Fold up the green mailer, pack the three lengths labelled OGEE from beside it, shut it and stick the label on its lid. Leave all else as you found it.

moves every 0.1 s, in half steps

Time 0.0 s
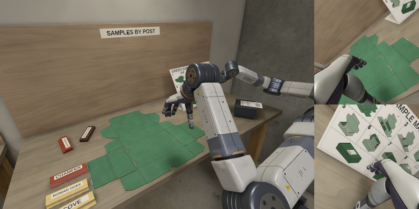C525 R594603497500600500448500586096t515488623i521606624m504606625r487607622l472604602e684587481 L524578381500600500551500414096t515512623i521394624m504394625r487393622l472396602e551585302

hold
R500496500 L500496500
R500484500e500484500 L500484500e500484500
R500466500e500466500 L500466500e500466500
R500450500e500450500 L500450500e500450500
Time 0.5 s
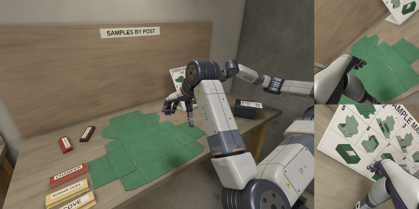C525 R594600497500600500448500586096t515488623i521606624m504606625r487607622l472604602e684584481 L524575381500600500551500414096t515512623i521394624m504394625r487393622l472396602e551582302

R500440500e498444500 L502440500e498444502
R500442500e498446500 L500442500e498444502
R500446500e498448500 L500446500e498448502
R500454500e500454500 L500454500e500454500
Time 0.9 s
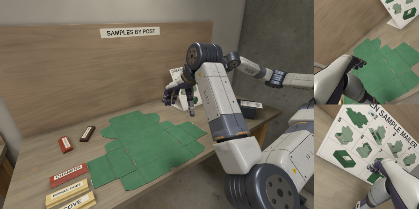C525 R594589497500600500448500586096t515488623i521606624m504606625r487607622l472604602e684574482 L524564381500600500551500414096t515512623i521394624m504394625r487393622l472396602e550572302

R500456500e500456500 L500456500e500456500
R500456500e500456500 L500458500e500456500
R500458500e500458500 L500458500e500458500
R500466500e502462500 L500466500e502462498
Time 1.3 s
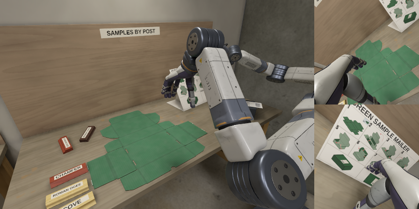C525 R594580497500600500448500586096t515488623i521606624m504606625r487607622l472604602e684565482 L524556381500600500551500414096t515512623i521394624m504394625r487393622l472396602e550563302

R500480500e502474500 L500480500e504476496
hold
hold
hold
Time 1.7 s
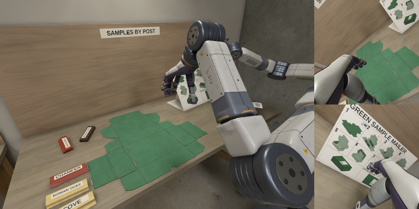C525 R594578497500600500448500586096t515488623i521606624m504606625r487607622l472604602e684562482 L524553381500600500551500414096t515512623i521394624m504394625r487393622l472396602e551560301

hold
hold
B500502500
B500508500
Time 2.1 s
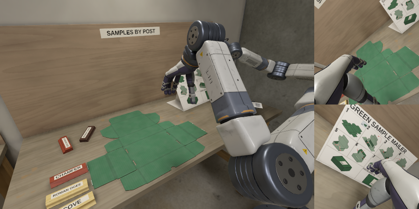C525 R594578497500600500448500586096t515488623i521606624m504606625r487607622l472604602e684562481 L524553381500600500551500414096t515512623i521394624m504394625r487393622l472396602e551560301

B500518500
B500530500
B499541500
B499550500
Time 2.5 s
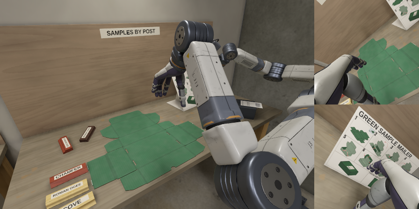C525 R583578490500600500448500586096t515488623i521606624m504606625r487607622l472604602e675562476 L513553374500600500551500414096t515512623i521394624m504394625r487393622l472396602e542560296

B500557501
B500564501
B499568500
L498500498 B499572500
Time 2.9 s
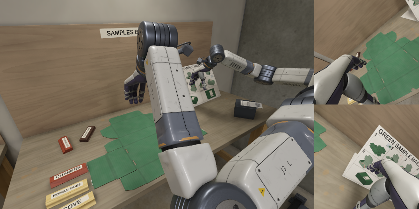C525 R560578476500600500448500585096t515488623i521606624m504606625r487607622l472604602e653562463 L490553361500600500551500414096t515512623i521394624m504394625r487393622l472396602e520560283

B500572500
B500571501
B499568500
B499564500
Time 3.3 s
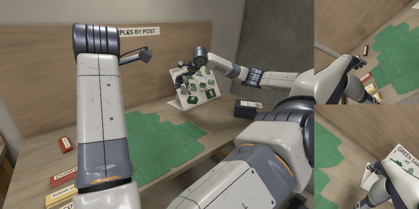C525 R535578461500600500448500585096t515488623i521606624m504606625r487607622l472604602e628562448 L465553345500600500551500414096t515512623i521394624m504394625r487393622l472396602e495560267

B500556500
B500548501
B500539500
B500530500
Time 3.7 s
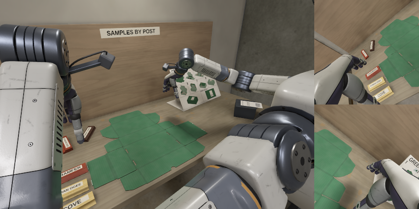C525 R519578451500600500448500585096t515488623i521606624m504606625r487607622l472604602e610562437 L449553335500600500551500414096t515512623i521394624m504394625r487393622l472396602e478560257

B500518500
hold
hold
hold
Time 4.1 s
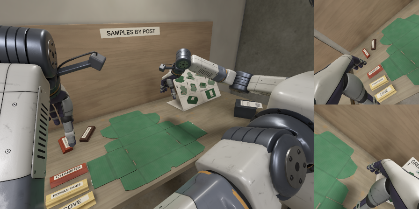C525 R517578450500600500448500585096t515488623i521606624m504606625r487607622l472604602e606562435 L447553334500600500551500414096t515512623i521394624m504394625r487393622l472396602e474560254

hold
hold
hold
hold
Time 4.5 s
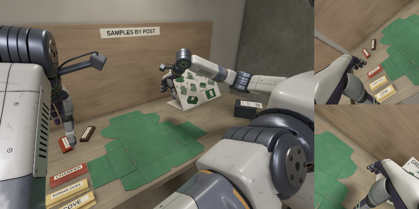C525 R516578450500600500448500585096t515488623i521606624m504606625r487607622l472604602e606562435 L447553334500600500551500414096t515512623i521394624m504394625r487393622l472396602e474560254

R502500502 L500504502
L496514504
L490526505500498498500e502516502
L487538509e502524504
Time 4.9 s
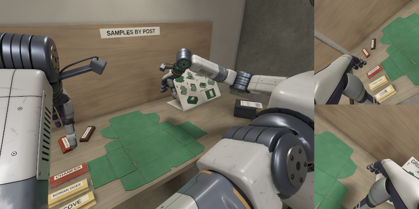C525 R517578450500600500448500585096t515488623i521606624m504606625r487607622l472604602e606562435 L446556334501600500552499415096t515512623i521394624m504394625r487393622l472396602e474561254

L485546513500498496500e501532508
L485556519500498496500e501536510
L486564527500498496500e501542514
L488572535500500496500e501542516
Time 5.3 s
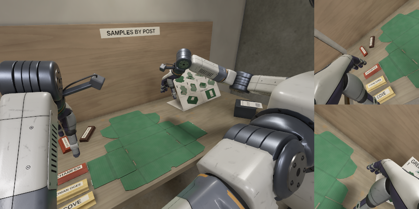C525 R517578450500600500448500585096t515488623i521606624m504606625r487607622l472604602e606562435 L443567339503600500553498415096t515512623i521394624m504394625r487393622l472396602e474568256

L495576542500504496500e500548524
L501578552500506496500e498552530
L508578562502508498500e497552540
L514576569502510500500e497548542
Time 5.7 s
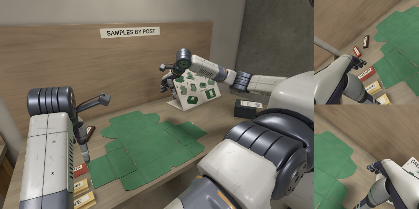C525 R517578450500600500448500585096t515488623i521606624m504606625r487607622l472604602e606562435 L444582349506600499549497413096t515512623i521394624m504394625r487393622l472396602e474577262

L523572575500514500500e497546542
L529564578500516502500e493538549
L533556580500516502500e493536553
L537548578502516504500e495534550
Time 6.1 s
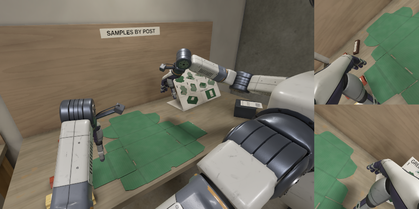C525 R517578450500600500448500585096t515488623i521606624m504606625r487607622l472604602e606562435 L449594363505600499540497409096t515512623i521394624m504394625r487393622l472396602e473584271

L537540572502516504500
L536532564502516506500
L532526554500514504500
L527518544500510504500
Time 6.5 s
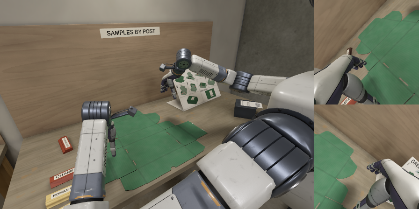C525 R517578450500600500448500585096t515488623i521606624m504606625r487607622l472604602e606562435 L456600375501600499531498405096t515512623i521394624m504394625r487393622l472396602e472589279

L520512531500508502500e497506520
L511506517502504502500e499500508
hold
hold
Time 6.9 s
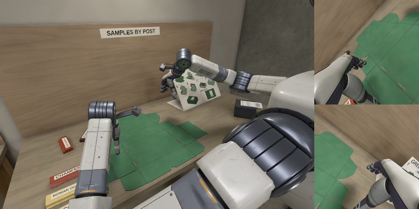C525 R517578450500600500448500585096t515488623i521606624m504606625r487607622l472604602e606562435 L458601378500600500529499404096t515512623i521394624m504394625r487393622l472396602e472590282

L500500500500500500500
hold
hold
Lm500502500
Li498500500m500519499r500511501l500502501
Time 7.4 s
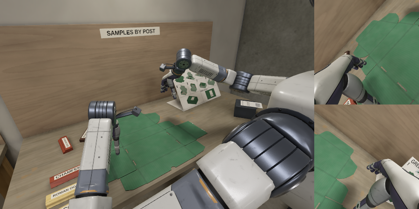C525 R517578450500600500448500585096t515488623i521606624m504606625r487607622l472604602e606562435 L458601378500600499529499404096t515512623i521394624m504396625r487394622l472396602e472590282

Li496500500m500544485r500542494l502524507
Li495500500m502554462r502563467l506554496
Lm502539457r503549448l507560468
Li498500500m502516471r502521458l505536455
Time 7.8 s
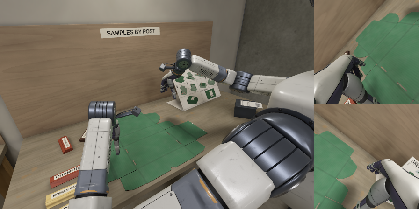C525 R517578450500600500448500585096t515488623i521606624m504606625r487607622l472604602e606562435 L458601378500600499529499404072t515512623i516396624m506455584r490460579l478460585e472590282

Ll501510466
Lm500501494
Lm500500495r500500498l500498495
Rm500498500 Lr500500498l500499497
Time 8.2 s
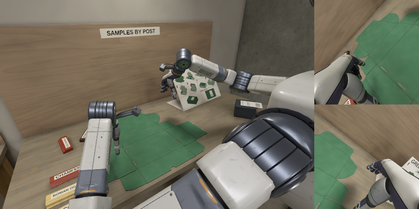C525 R517578450500600500448500585096t515488623i521606624m504606625r487607622l472604602e606562435 L458601378500600499529499404072t515512623i515394624m506457575r490461569l478461561e472590282

Ri498500500m500481499r500489501l500498501 Lr500500498l501500498
Ri496500500m500456485r500458494l502476507 Lr500500498
Ri495500500m502446462r502437467l506446496
Rm502461457r503451448l507440468 Lr500499499
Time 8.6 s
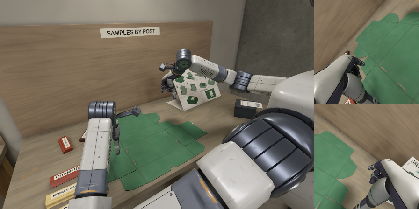C525 R517578450500600500448500585076t515488623i517605624m505552598r489548601l476560605e606562435 L458601378500600499529499404072t515512623i515394624m506456574r490461567l479461560e472590282

Ri498500500m502484471l505464455 Lr500499499
Rl501490466
Rm500499494l500501485
Rm500500495r500500498
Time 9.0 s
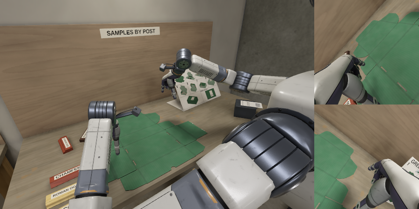C525 R517578450500600500448500585072t515488623i515605624m506543577r490539570l479538562e606562435 L458601378500600499529499404072t515512623i515394624m506456574r490460567l479461560e472590282

R505510490500498500500r500501496l500501497 L500506500
R512526475500494500500r500501496 L500514498
R523546456500488500500r500500498 L500526498
R532564442500482500500r500500499 L500534498
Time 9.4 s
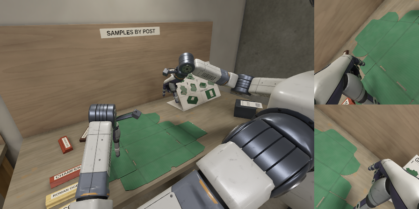C525 R519584444500600500444500583072t515488623i515606624m506544574r490540567l478539559e609566435 L458604378500600499529499404072t515512623i515394624m506456574r490460567l479461560e472590281

R538574429498480500500 L500540500
R541578427498478498500 L500540500
R539578427498480498500 L500542500
R538584429500480498500e544552495 L500542500
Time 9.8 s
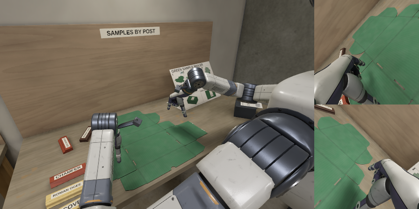C525 R527598430500600500433500574072t515488623i515606624m506544574r490540566l478539559e617577435 L458612378500600499529499404072t515512623i515394624m506456574r490460567l479461560e475593279

R530590442500484500500e542550493 L500542500
R523598458500486500500 L500540500
R514596475498492500500 L500538500
R507582490 L500530500
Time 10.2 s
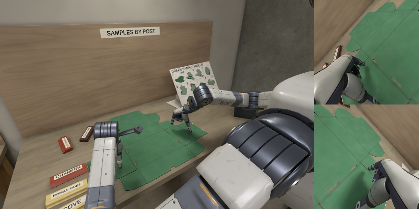C525 R531616423500600500427500569072t515488623i515606624m506544574r490540566l478539559e625587433 L458620378500600499529499404072t515512623i515394624m506456574r490460567l479461560e477596278

R500558498 L500524500
R500538500 L500520500
R500524500 L500520500
R500518500 L500520500
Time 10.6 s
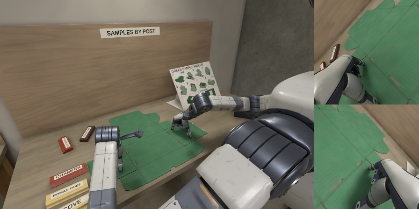C525 R531623423500600500427500569072t515487623i515606624m506544574r490540566l478539559e627591431 L458623378500600500529499404072t515512623i515394624m506456574r490460567l479461560e478597277

R500514500 L500516500
R500514500
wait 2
R500512502
L500514500
R500512504 L500516502
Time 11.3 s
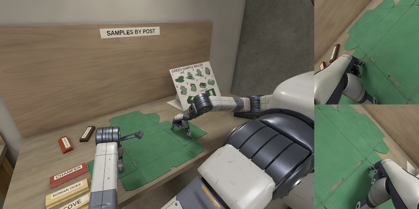C525 R531623423500600500427500569073t515487623i515606623m506544574r490540566l478539559e627592431 L458624378500600500529500404073t515513623i515394623m506456574r490460567l479461560e478597277

R505512516t501501501 L503516514t501499500
R508512530i501499501 L508516530t501498501i501501501
R515512551t500502501 L515514549
R518512567e535486514 L520514565
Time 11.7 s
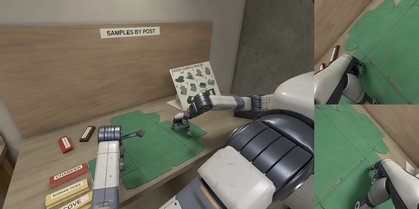C525 R532623426499600500427500568074t517486622i516605624m506544574r490540566l478539559e629591432 L459624382499600500529501404074t513516622i514396624m506456574r490460567l479461560e478599281

R523512575t498504501i499500500e537482514 L523514573t503495502
R523512575t497504501 L523516571t503494502
R518512563i498500500 L518516561t504493502i503497499
R513512551t497504501 L513516547t503493502
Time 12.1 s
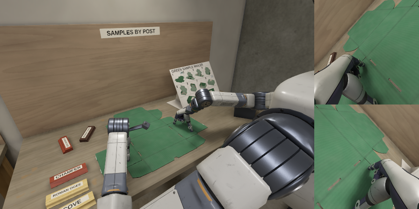C525 R536623438499600500427499568073t517487622i516606624m506544574r490540566l478539559e636588434 L463624394499600501529501404073t515515622i514396624m506456574r490460567l479461560e479603294

R508512532t497504501 L508514530i503497499
R505508518t497504501i499499500 L505512516t502493502
R503490508t497504501 L502492506i502497499
R502466502500502498500 L502468504498502498500i502496499
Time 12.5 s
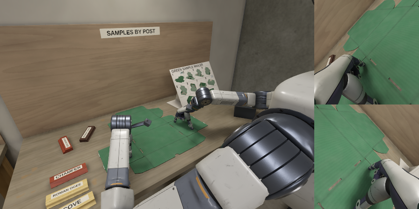C525 R537623442500600500427500569071t514488623i515606623m506544574r490540566l478539559e637587434 L464623397500600500529500404070t516512623i516396624m506456574r490460567l479461560e479603298

R500442476502506500500 L509448509500512500500t501494502
R500428442504510504500t501499500 L517440515502524500500t499502500i499498499
R502432412506514506500t502498500i501501500 L525448518502534500500t498504499i498501500
R502446400506516506500t502497500e452496495 L528460524500538500500t499504499
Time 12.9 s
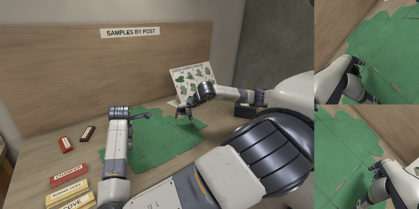C525 R537611433498600502431497573070t514490623i515605624m506544574r490540566l478539559e633585435 L467614400500600500517500401069t516510624i516394624m506456574r490460567l479461560e476600302

R501458396508518505500e441498492 L530470528500540500500
R501460396508518505500 L530474530502542498500
R503458392508518505500e416496479 L532472528502542498500t500501500
R503458394506518506500e411472484 L532472526502542500500
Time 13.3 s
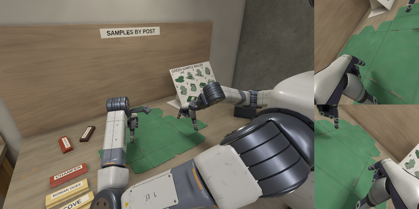C525 R537603414494600508441490580072t515488623i515606624m506544574r490540566l478539559e621585433 L473608405501600501489501401072t515512623i515394624m506456574r490460567l479461560e475597309

R500464410506516506500e417444493 L532472526502542500500
R500472432504512504500e432410506 L532474528502542498500
R502486464502508500500e460426509 L530474528502540498500
L532472528502540500500
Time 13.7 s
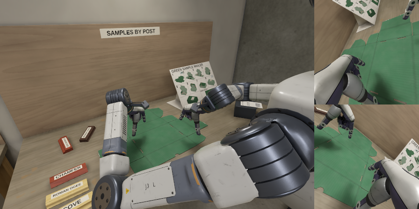C525 R537597400492599512448486584072t515488623i515606624m506544574r490540566l478539559e608572433 L479603410502600502463502407072t515513623i515394624m506456574r490460567l479461560e474594318

L532472528502540500500
L534472528502542500500
L530474528500542500500
L530474526500540500500
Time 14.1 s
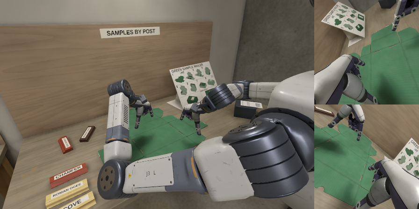C525 R537597400493599511448487585072t515488623i515606624m506544574r490540566l478539559e608571433 L486597415502600502439503421072t515513623i515394624m506456574r490460567l479461560e475590328

L525478522502534500500
L521484517502526500500
L511490509500516500500
hold
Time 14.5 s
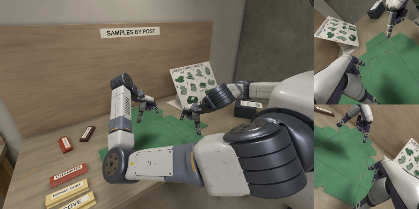C525 R537597400493599511448487585072t515488623i515606624m506544574r490540566l478539559e608571433 L490594419502600502425503434072t515513623i515394624m506456574r490460567l479461560e477587335

hold
L500502500
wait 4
L502502500
hold
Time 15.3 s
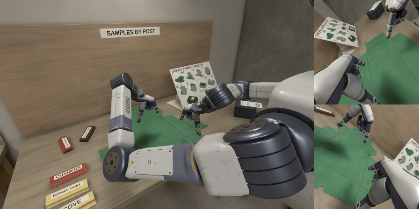C525 R537597400493599511448487585072t515488623i515606624m506544574r490540566l478539559e608571433 L490594419502600502425503434072t515513623i515394624m506456574r490460567l479461560e477587335

hold
hold
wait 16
R498506498t500504501i500498501e498496500 L502506504t500496501i500504501
R494510494t500514502i500488502e494488500 L504514506t500486502i500518499
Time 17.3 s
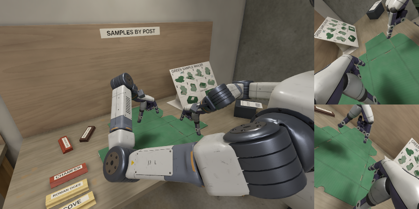C525 R537598399493599511448487585069t515490623i515604624m506544574r490540566l478539559e608571433 L490595419502600502425503434068t515510623i515398624m506456574r490460567l479461560e477587335

R489516491t500514501i500489501e490484501 L509526509498502502500t500486501i500517497
R487520489t500511500i500490500e486486497 L511532509t500489500i500514490
R485524487i500495498e486490497 L513536511498502502500i501512484
R485524487i499491488e484488495 L513534511498502502500i500506491
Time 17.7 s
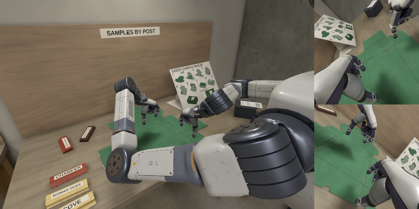C525 R534602397493599511448487585047t515504625i515589625m506544574r490540566l478539559e605568433 L492601421501600501424501435042t515496625i516421611m506456574r490460567l479461560e478589336

R485524487t500500497i500488482e484490493 L511536509498504502500t500500497i501503494
R485524487t501506493i501490485e484492493 L508536507498504502500t500494493i500501498
R485524489t501511485i501497493e486492495 L507538508498502502500t500488484i500502498
R487526489t500510484i500499498e486490495 L506538506t500489484
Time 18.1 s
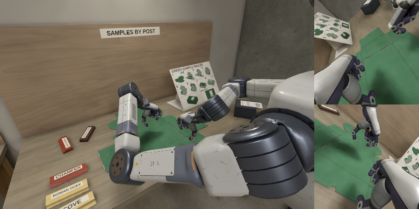C525 R531607395493599511448487585032t517514614i516577608m506544574r490540566l478539559e602566432 L494608423500600499423499436031t516486613i516423608m506456574r490460567l479461560e480591336

R489528491t499505495i500498499e488492495 L506538504t500494498i501505499m500500499r500500499l500499499
R492528493t499504503i501493498m500500498r500501498l501500498e490496495 L504538504t499504503i500500499m501500500l500499500
R492528493t500500499i500500501m501500500r500501500l501500500e492504495 L502538502t500501499i500501500m500500501
R494530494t500504496i500497500m500500499r500500499l500500499e494508494 L500538502t500494495i500504499m500500498r500500498l500500499
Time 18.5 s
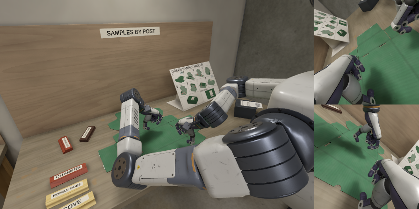C525 R530612393493599511448487585027t516517610i516574607m507544574r490541565l479539559e600565431 L494615423499600499423499436029t516485611i516425607m506456574r490460566l479460559e481594336

R496530496t500499495i499504501m500500501r500500501l500500501 L500538500t501498495i500499501m499500500r500500501l500501500
R498530498 L500540500t500500499i500501500r500499500
R500530500 L500540500t500502499i499496501m500500501r500500501
R500530500i500501500 L500536500t500501499
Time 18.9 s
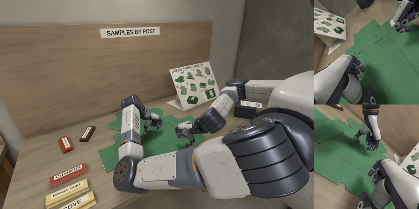C525 R529618393493599511448487585029t516517607i516577608m506544574r490541566l479539559e599568430 L494622423499600499423499436027t516483608i516424608m506456574r490460566l479461559e483597334

R500532500 L500532500
R500530500 L500526500
R500526500 L500522500
R500520500 L500520500
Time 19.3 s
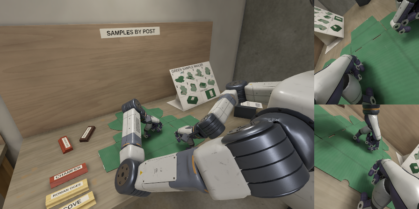C525 R529623393493599511448487585029t516517607i516577608m506544574r490541566l479539559e600571429 L494627423499600500423499436028t516483607i516423607m506456574r490460566l479461559e484599333

L500518500
R500504500 L500522498
L500524498
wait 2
R498502504500498500500
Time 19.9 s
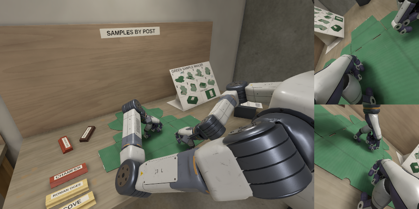C525 R530624393493599511448487585029t516517607i516577608m506544574r490541566l479539559e600572429 L494627423499600501423500436028t516483607i516423607m506456574r490460566l479461559e484599333

R496504504
R496514504 L500530500
R496524504 L500536500
R495522510e500502500 L500538500i500500502
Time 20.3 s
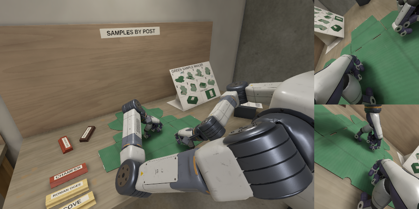C525 R529626393493599512448486584029t516517607i516577608m506544574r490541566l479539559e600573429 L494627423499600501423500436028t516483606i516423607m506456574r490460566l479461559e484599333

R489512517
R485506523t501500500 L500538500
R485506523
R489504519
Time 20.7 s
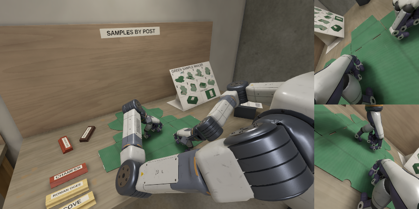C525 R528626394493599511447487584030t516516607i516577608m506544574r490541566l479539559e601572430 L494627423499600501423500436028t516483606i516423607m506456574r490460566l479461559e484599333

R491504517504502502500 Lt501501500
R493500512515502509500t501502499 Li500500503
R495494510525502516500t501503499
R495486510531500520500
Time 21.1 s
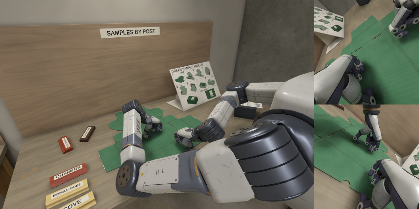C525 R528626395488598519448478583031t516514607i516577608m506544574r490541566l479539559e599572429 L494627423499600501423500436028t516483606i516423607m506456574r490460566l479461559e484599333

R493482508533500522500t500504499e473488486
R493474510533500522500t500505498e471480486 Li500499503
R491468513531502522500t500506498
R487464519521502515500t500506497 Lt501501501
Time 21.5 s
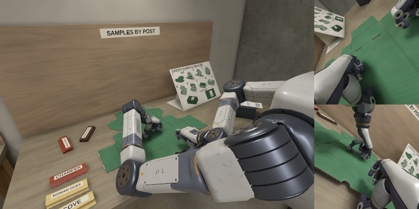C525 R528621395476589538452455576031t516514608i516577608m506544574r490541566l479539559e595570427 L494627423499600501423500436028t516483606i516424607m506456574r490460566l479461559e484599333

R483464523t500507497 Li499498503
R478462531 Lt501502501
R482468527t500500499
R487478519t500497501
